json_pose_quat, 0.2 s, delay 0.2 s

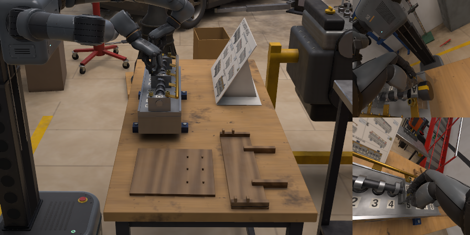R 518 -60 184, 7 -3 -100, 91 -42 7, 4, tips 16 37 123, 25 58 124, 6 56 124, -14 43 56. L 521 148 185, -7 -3 -100, 94 34 -8, 4, tips 17 -36 123, 24 -57 125, 6 -56 125, -14 -43 57. Base. Camera 618 -1826 865, 0 89 -45, 100 1 0
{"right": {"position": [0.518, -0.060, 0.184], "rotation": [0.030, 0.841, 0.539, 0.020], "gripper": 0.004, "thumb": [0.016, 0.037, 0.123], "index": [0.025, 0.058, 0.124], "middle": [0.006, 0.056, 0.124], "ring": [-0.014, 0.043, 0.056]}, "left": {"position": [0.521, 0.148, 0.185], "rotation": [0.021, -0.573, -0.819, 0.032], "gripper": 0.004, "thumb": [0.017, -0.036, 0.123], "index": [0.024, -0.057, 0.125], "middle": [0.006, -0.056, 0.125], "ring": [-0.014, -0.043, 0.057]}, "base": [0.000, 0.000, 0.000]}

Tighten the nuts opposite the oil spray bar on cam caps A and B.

{"right": {"position": [0.519, -0.059, 0.187], "rotation": [0.031, 0.826, 0.562, 0.019], "gripper": 0.008, "thumb": [0.016, 0.036, 0.123], "index": [0.025, 0.061, 0.124], "middle": [0.006, 0.059, 0.124], "ring": [-0.013, 0.043, 0.056]}, "left": {"position": [0.522, 0.148, 0.187], "rotation": [0.021, -0.550, -0.834, 0.032], "gripper": 0.008, "thumb": [0.017, -0.033, 0.123], "index": [0.024, -0.059, 0.125], "middle": [0.006, -0.059, 0.125], "ring": [-0.013, -0.043, 0.057]}}
